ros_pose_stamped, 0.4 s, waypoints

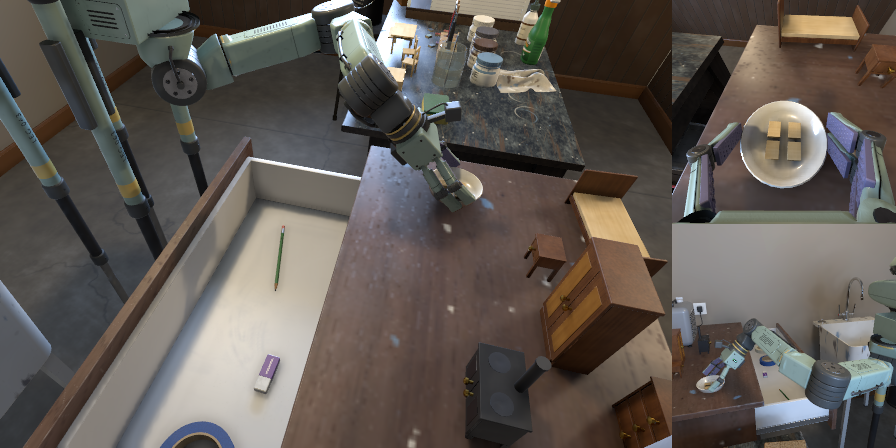R 846 -150 207, 72 10 -68, 14 -99 0, 98. Camera 738 -736 658, -13 68 -72, 97 23 4
pose: {position: {x: 0.8460, y: -0.1501, z: 0.2066}, orientation: {x: -0.915, y: -0.064, z: -0.397, w: 0.029}}
gripper: {position: 0.0985}

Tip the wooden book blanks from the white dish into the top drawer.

pose: {position: {x: 0.8404, y: -0.1503, z: 0.2295}, orientation: {x: -0.915, y: -0.065, z: -0.398, w: 0.029}}
gripper: {position: 0.0856}
